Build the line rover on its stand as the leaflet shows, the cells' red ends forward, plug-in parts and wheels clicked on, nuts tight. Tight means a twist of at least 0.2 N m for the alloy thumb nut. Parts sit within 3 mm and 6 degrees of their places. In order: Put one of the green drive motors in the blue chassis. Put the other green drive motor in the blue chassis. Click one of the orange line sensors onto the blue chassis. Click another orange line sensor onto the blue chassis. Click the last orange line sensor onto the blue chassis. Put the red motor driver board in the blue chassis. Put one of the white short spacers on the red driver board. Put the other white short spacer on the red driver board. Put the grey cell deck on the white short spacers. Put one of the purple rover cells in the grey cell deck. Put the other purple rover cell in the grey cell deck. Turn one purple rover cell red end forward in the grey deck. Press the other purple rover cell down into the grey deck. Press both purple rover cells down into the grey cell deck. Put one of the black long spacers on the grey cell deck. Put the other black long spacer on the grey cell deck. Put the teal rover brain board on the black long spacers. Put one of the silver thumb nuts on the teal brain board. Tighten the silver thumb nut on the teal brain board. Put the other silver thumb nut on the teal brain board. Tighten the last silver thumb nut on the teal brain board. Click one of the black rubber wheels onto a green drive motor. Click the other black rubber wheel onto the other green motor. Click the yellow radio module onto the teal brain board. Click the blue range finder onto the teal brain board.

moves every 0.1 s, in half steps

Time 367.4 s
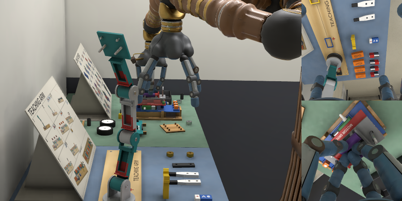C516 R507635775500600500499500600006t500477678i513500681m500503676r486501681e528521684 L518593603500600500580500560196t500610679i610500679m500390679r390500679e576537519

R503518504
R503520504
R503522504
hold
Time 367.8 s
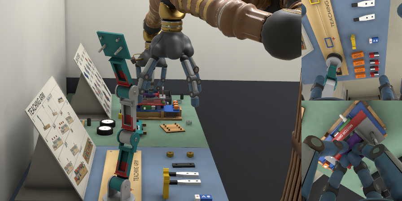C516 R507636775500600499499501600005t500478677i513501681m500503675r486501680e528522684 L518593603500600500580500560196t500610679i610500679m500390679r390500679e576537519

hold
R503508504e502500498
R503494504
R503480504i487499494
